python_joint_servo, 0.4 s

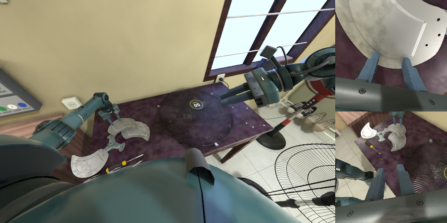R joints 77 60 -69 112 -59 63 -45, 416 -117 1139, 0 77 -63, 100 1 0, 24. L joints 39 39 -35 44 56 -77 47, 490 460 764, -3 -6 -100, -84 55 -1, 43. Torso joints 469. Base. Head 11 49. Camera 103 12 1395, 65 13 -75, 20 -98 0
right.servo_j([1.341, 1.053, -1.203, 1.959, -1.022, 1.098, -0.789])
right.gripper.move(0.024)
left.servo_j([0.676, 0.684, -0.605, 0.771, 0.971, -1.336, 0.826])
left.gripper.move(0.043)
torso.move(0.469)
base.move(0.000, 0.000, 0.000)
head.move(0.201, 0.850)

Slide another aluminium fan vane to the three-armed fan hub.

right.servo_j([1.348, 1.040, -1.206, 1.951, -1.028, 1.102, -0.777])
left.servo_j([0.625, 0.708, -0.556, 0.715, 0.995, -1.299, 0.915])
left.gripper.move(0.044)
torso.move(0.468)
base.move(0.000, 0.000, -0.001)
head.move(0.201, 0.847)
